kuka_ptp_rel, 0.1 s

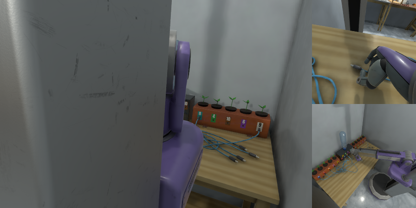R joints -17 74 226 -1 -111 -135, 589 126 23, -1 -46 -89, -94 30 -14, 8, tips 17 28 104, 18 67 105, 7 36 86, -9 32 79, -18 32 71. Torso joints 705. Base. Camera -294 -174 444, 89 35 -30, 38 -92 5

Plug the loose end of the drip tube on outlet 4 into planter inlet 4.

PTP_REL {A1 0.27, A2 -0.58, A3 3.4, A4 0.06, A5 -0.19, A6 -0.71}
GRIP(7.8)
